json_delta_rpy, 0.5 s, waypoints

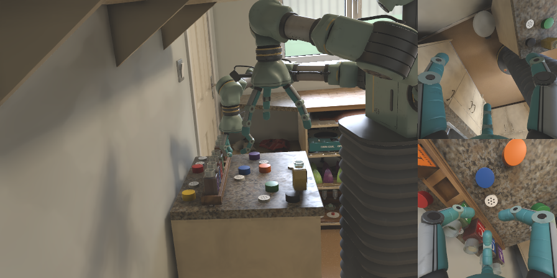R 544 -216 97, 0 0 -100, -35 94 0, 45, tips 0 -33 138, 25 15 132, -25 14 132. L 483 224 317, 0 0 -100, 0 -100 0, 142, tips 0 82 147, 71 -41 147, -71 -41 147. Base. Camera 661 1161 568, -2 -96 -28, -99 5 -10

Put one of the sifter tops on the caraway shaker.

{"right": {"position": {"x": -9.6, "y": 5.1, "z": -58.0}, "rotation": {"roll": 0.1, "pitch": 0.0, "yaw": 0.0}, "grip": 0.33, "thumb": {"thumb_x": 0.0, "thumb_y": 1.1, "thumb_z": -4.4}, "index": {"index_x": 1.9, "index_y": 1.3, "index_z": 0.4}, "middle": {"middle_x": -2.6, "middle_y": 1.8, "middle_z": 0.8}}, "left": {"position": {"x": 0.2, "y": 0.0, "z": -0.1}}, "base": {"forward": -0.2, "left": -0.1, "turn_left": 0.0}}
